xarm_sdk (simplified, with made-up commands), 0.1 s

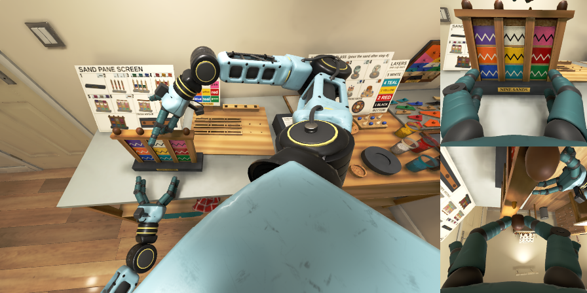R 450 -158 260, 41 61 -67, -83 56 1, 14, tips 18 -8 130, 19 22 130, -19 94 114, -19 -92 115. L 398 -54 74, 65 -75 9, -75 -66 0, 110, tips 19 63 131, 19 -63 131, -19 -63 131, -19 63 131. Base. Head -49 55. Camera 100 -55 585, 38 -43 -82, -75 -66 0
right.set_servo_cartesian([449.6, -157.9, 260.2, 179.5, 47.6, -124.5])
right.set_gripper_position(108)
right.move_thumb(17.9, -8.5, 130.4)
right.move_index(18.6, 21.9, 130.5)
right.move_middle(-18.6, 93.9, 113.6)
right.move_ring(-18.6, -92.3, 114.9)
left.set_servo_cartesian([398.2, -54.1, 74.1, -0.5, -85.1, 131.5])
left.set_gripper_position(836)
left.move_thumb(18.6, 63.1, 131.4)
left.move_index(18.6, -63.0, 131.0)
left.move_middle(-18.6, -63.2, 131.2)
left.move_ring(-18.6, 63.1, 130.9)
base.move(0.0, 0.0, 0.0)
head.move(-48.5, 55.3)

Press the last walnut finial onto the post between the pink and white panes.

right.set_servo_cartesian([451.4, -159.4, 258.1, 179.9, 47.8, -124.2])
right.set_gripper_position(4)
right.move_thumb(17.8, 1.3, 125.9)
right.move_index(18.6, 6.7, 125.3)
right.move_middle(-18.6, 94.9, 112.6)
right.move_ring(-18.6, -92.0, 115.2)
left.set_servo_cartesian([398.2, -53.9, 74.1, -0.6, -85.1, 131.6])
left.set_gripper_position(834)
left.move_index(18.6, -63.1, 130.6)
left.move_middle(-18.6, -62.9, 130.6)
left.move_ring(-18.6, 62.8, 131.0)
base.move(0.0, 0.1, 0.0)
